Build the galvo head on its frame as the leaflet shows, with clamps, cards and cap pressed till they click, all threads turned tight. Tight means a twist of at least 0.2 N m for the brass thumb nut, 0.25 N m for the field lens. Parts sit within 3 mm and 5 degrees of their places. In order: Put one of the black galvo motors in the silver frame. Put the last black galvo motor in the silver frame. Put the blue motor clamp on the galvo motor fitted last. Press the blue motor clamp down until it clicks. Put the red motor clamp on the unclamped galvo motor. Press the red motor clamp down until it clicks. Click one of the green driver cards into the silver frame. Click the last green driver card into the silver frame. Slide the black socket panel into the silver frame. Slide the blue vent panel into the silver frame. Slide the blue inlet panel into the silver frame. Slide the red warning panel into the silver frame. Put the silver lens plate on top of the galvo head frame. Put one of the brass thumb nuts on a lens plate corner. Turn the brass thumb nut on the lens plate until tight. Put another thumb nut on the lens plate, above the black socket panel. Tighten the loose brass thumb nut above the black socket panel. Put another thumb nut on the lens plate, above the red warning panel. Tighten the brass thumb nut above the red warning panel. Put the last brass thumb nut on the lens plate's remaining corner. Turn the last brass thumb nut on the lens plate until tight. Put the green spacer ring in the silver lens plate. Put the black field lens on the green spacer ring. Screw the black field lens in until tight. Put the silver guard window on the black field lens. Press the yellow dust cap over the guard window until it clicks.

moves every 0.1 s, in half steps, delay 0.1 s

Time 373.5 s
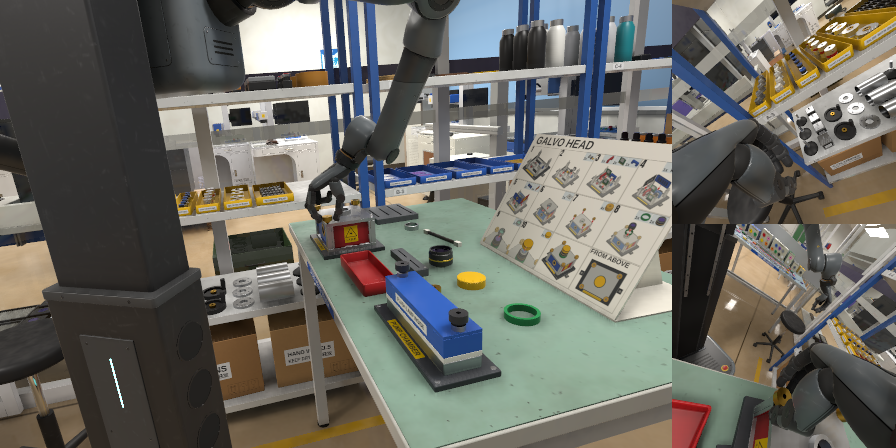C516 R491566506501600502401501514027t517525624i525568625m506569624r487540566e546452459 L352572531500600500545500411012t516468623i525439624m506439625r487460567e313486443

R499498504497386499500e444500597
R499498504497386499500
R499498504500390500500
R497498503500414500500
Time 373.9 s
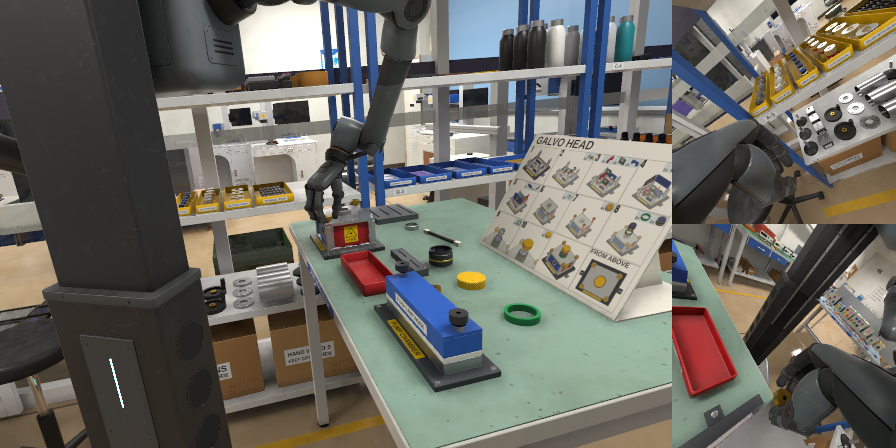C516 R491565506500600502431501428027t517525624i525568625m506569624r487540566e536452478 L352571531500600500545500411012t516468623i525439624m506439625r487460567e313486443

R499500503499444498500
R499500503499470498500
hold
hold
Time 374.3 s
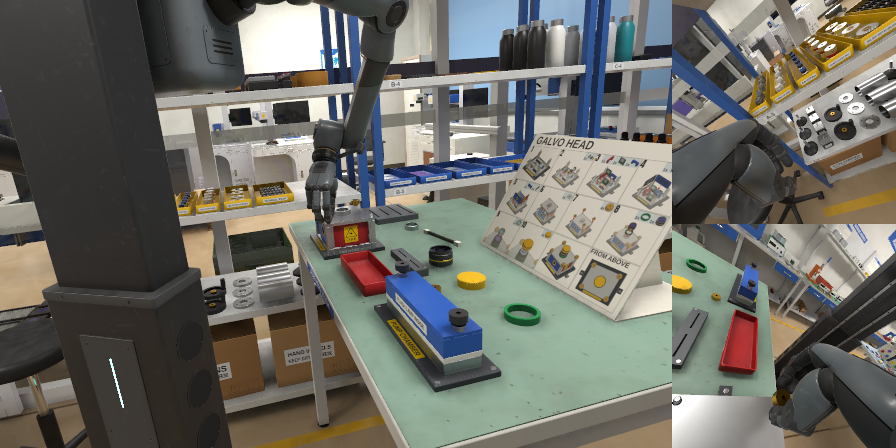C516 R491565506500600501470501405027t517525624i525568625m506569624r487540566e528452487 L352572531500600500545500411012t516468623i525439624m506439625r487460567e313486443

R500500500
Rt500503500i500497500m500498500
R500500500500504500500t500504500i500496500m500496500
R500500500500506500500t500504500m500496500
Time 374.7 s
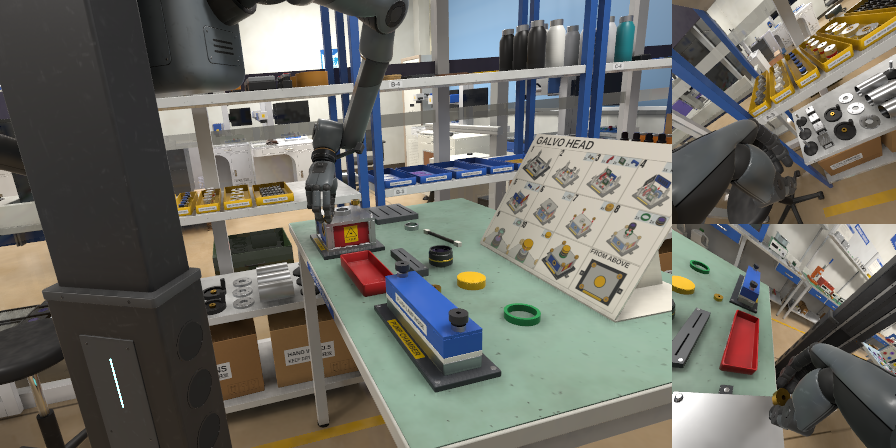C516 R491565506500600501471501404025t517526624i525567625m506568624r487540566e528452487 L352572531500600500545500411012t516468623i525439624m506439625r487460567e313486444

R500500500500506500500t501511498i500496499m500496499r500500499
R499500498500510500500t502523492i499491496m500492496r500500497
R499500498500522500500t503525491i499489496m500491496
R497500497500540500500t503523492i499489497m500491497r500500497
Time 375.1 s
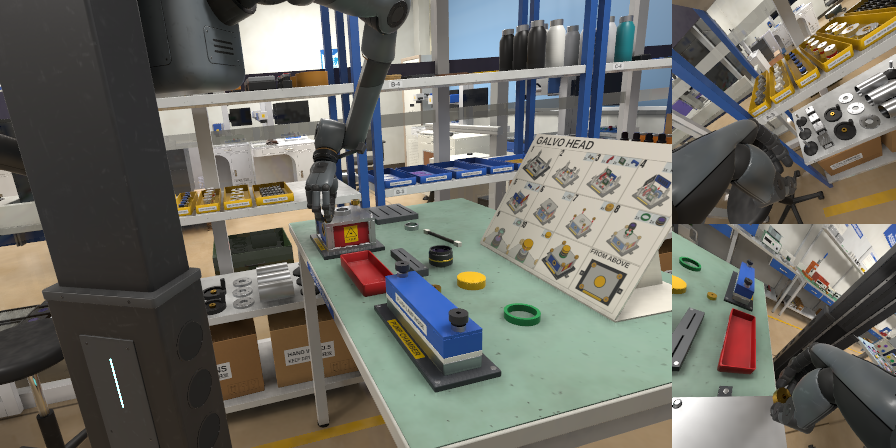C516 R491565507501600501464501407017t516530623i525564624m506564623r487540565e529452486 L352572531500600500545500411012t516468623i525439624m506439625r487460567e313486443

R496498495500568500500i499488497m500490496r500500497e538500459
R496498495501594502500
R494498495501608502500t503519493i499491497m500492497r500500497
R495498497501612502500t502515495i500494498m500495498r500500497
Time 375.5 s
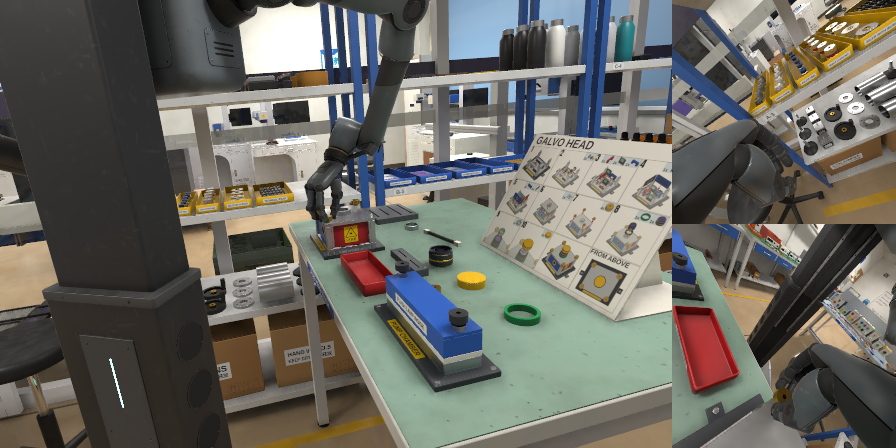C516 R491565506501600501420501440016t516530623i525562624m506564623r487540561e536453477 L352572531500600500545500411012t516468623i525439624m506439625r487460567e313487443

R494498500500614500500t502512497i500496499m500497499
R494498502500612500500t502510498i500497500r500501498
R494498502503612501500t502509498i500497499r500501498
R494500502503614501500t501509498i500498499m500497499
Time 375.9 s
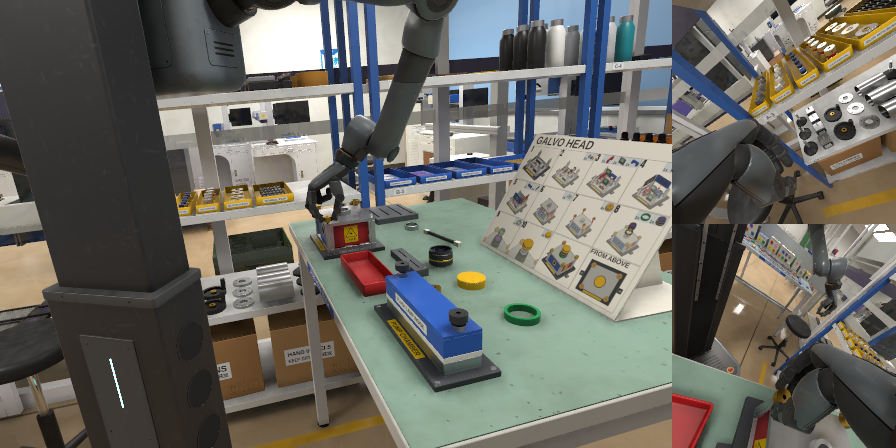C516 R491565506501600500400501508017t517529623i525562624m506564623r487541559e546452459 L353571531500600500545500411012t516468623i525439624m506439625r487460567e313487443

R494500502502612499500t501507498i500499499m500499500r500501499
R497500503502612499500t501506498
R497498503500614500500t501508498i500499500r500501500
R499498503500614500500t501511497i500498500m500497499
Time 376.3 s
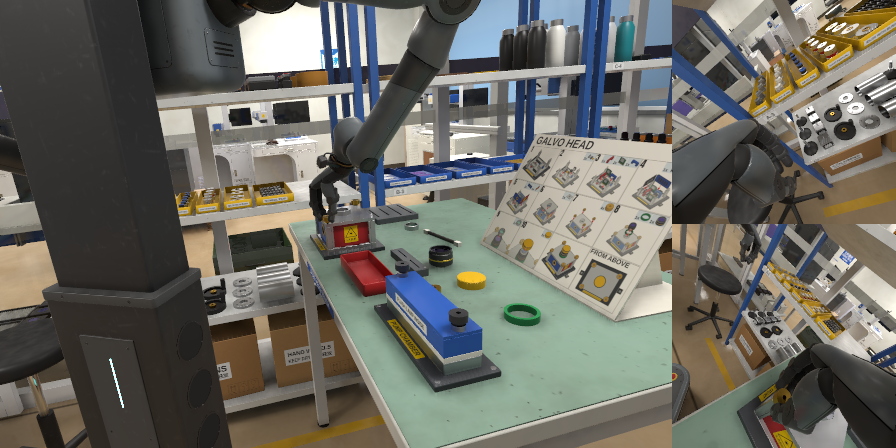C516 R490566506501600500447501585018t516529623i525563624m506565624r487542557e550458441 L352571531500600500545500411012t516468623i525439624m506439625r487460567e313487443

R499500504501612497500t502516496i500494499m500493498e483566478
R499500504501612497500m500493497
R502500506501614497500t502514496e466586511
R501500504501612497500t501511497i500496499m500495498r500501499
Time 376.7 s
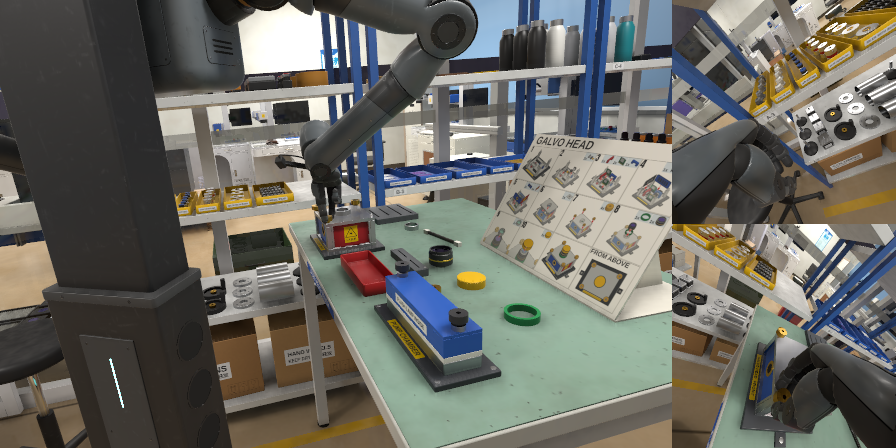C516 R490566506500600499527501596016t517531623i525562624m506565624r486542557e547472434 L352571531500600500545500411012t516468623i525439624m506439625r487460567e313486443

R501500504501610497500t501508498i500497499m500497499e446594523
R503498501501606497500t500506499i500499500m500498500
R503498501499582498500t500504499m500498500r500499501
R502500499499554498500i500499500m500498500r500499502e465542515
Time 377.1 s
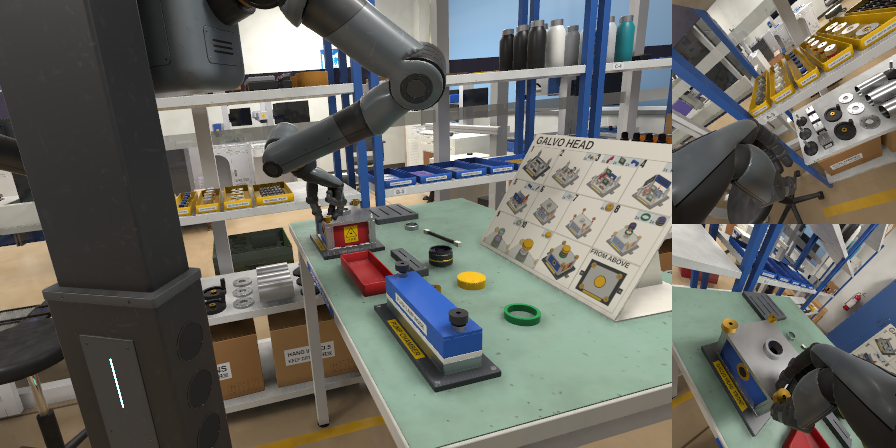C516 R490566506500600500587500549018t517530623i525563625m506565624r486543556e536491437 L352572531500600500545500411012t516468623i525439624m506439625r487460567e313486443

R500500500499528498500t500503499i500500499m500498499r500499503
Rt500502500r500499503
Rm500499499r500499504
Rt501503499i500499500m500497499
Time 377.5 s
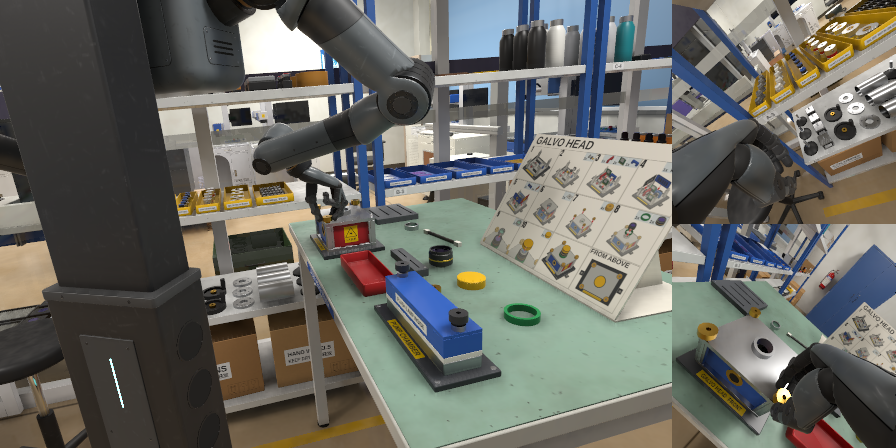C516 R490566507500600500595500533018t516529623i525563624m506565624r487542559e531497439 L352572531500600500545500411012t516468623i525439624m506439625r487460567e313486443

Rt501504499r500500501
R500500500500496500500t500501500m500499500r500500499
R502500499500492500500t499499500i500501500m500501500r500500498
R499500498500478500500t500498500i500502500m500502500
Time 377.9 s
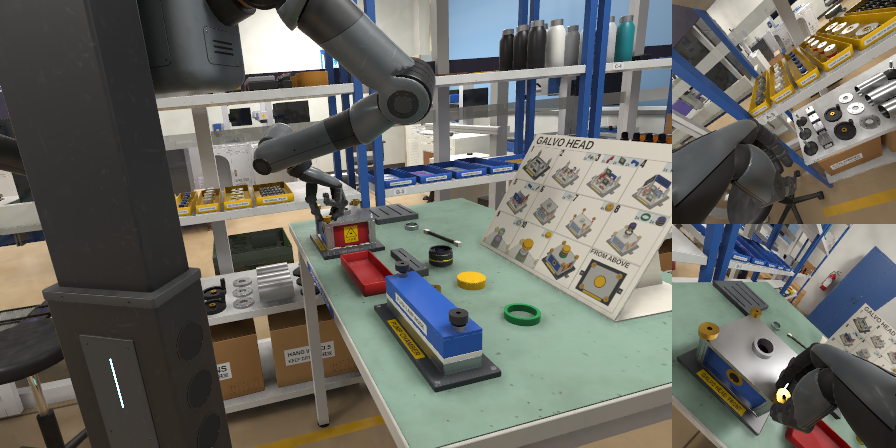C516 R490566507501600500594500535019t517529624i525563624m506565624r487541561e531496439 L352572531500600500545500411012t516468623i525439624m506439625r487460567e313486443

R499500498500458500500t500498500i500503500m500503500
R500500500500428500500t500497500i500503500m500503500
R500500500501402502500i500501500m500501500e559416482
R499500498501390502500
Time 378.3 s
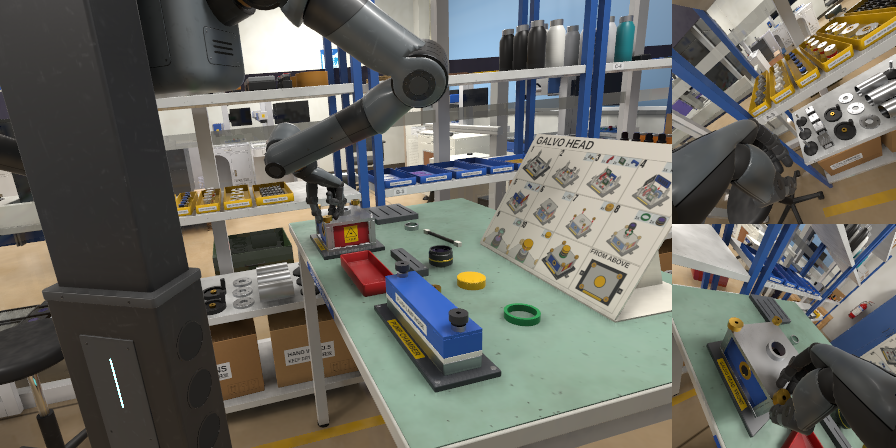C516 R490566506501600499573499568025t517526624i525567624m506568624r487541560e537490437 L352572531500600500545500411012t516468623i525439624m506439625r487460567e313486444

R499500496501384502500i500501500r500500502
R499498496501384502500r500499505e536408487
R499498498501384502500r500499505
R501500497498384501500i500501500r500499504
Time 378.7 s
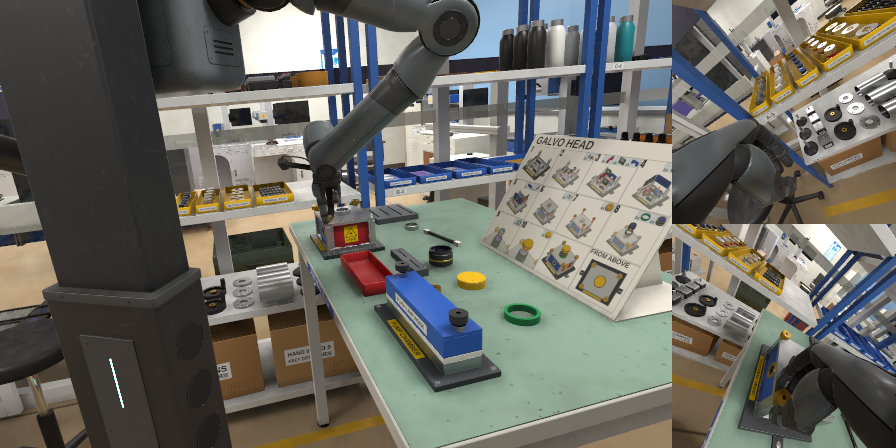C516 R490566506502600500508500600026t517525624i525567624m506568624r487541562e547470434 L352571531500600500545500411012t516468623i525439624m506439625r487460567e313486443

R501500497499384503500
R502498499499384503500r500500502
R503498501501384502500e493446600
R503498503501384502500
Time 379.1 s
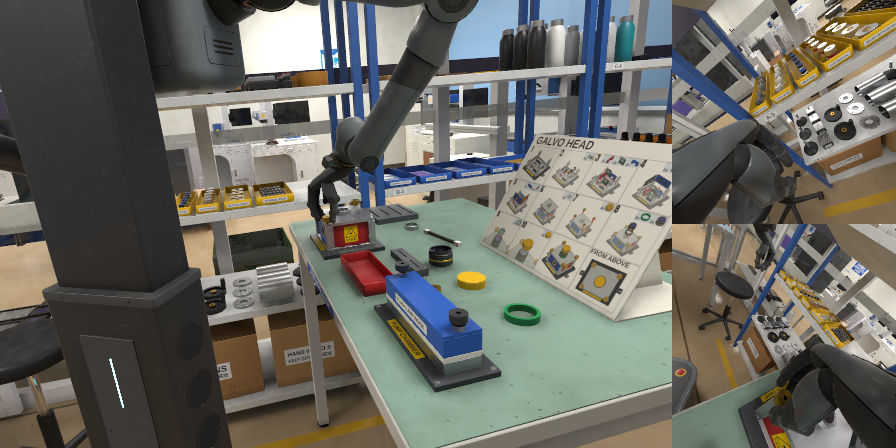C516 R490566506502600501422500563026t517525624i525568624m506568624r487540566e550457442 L352571531500600500545500411012t516468623i525439624m506439625r487460567e313486444

R504500499498384501500
R504498501497384499500
R503498501497384499500
R501500502497384499500
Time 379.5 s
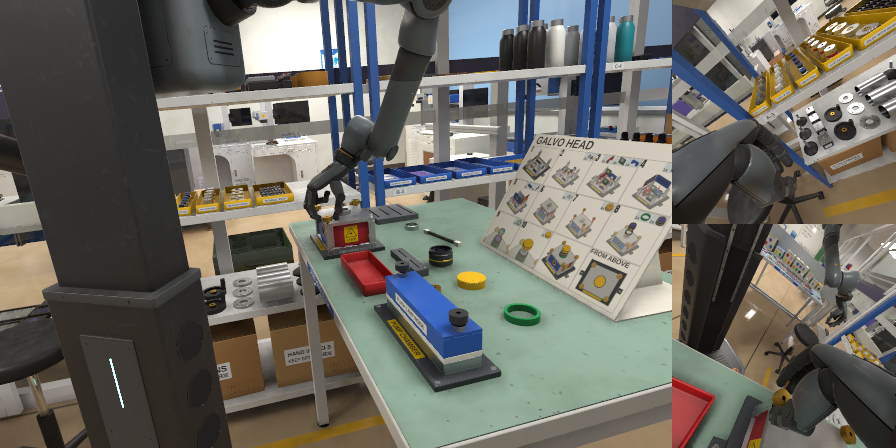C516 R491565506501600502401501484027t517525624i525568624m506568624r487540567e545451463 L352572531500600500545500411012t516468623i525439624m506439625r487460567e313486443

R501500502497384499500
R501500504497384499500
R499498504499390498500
R499498503499414498500e453504550
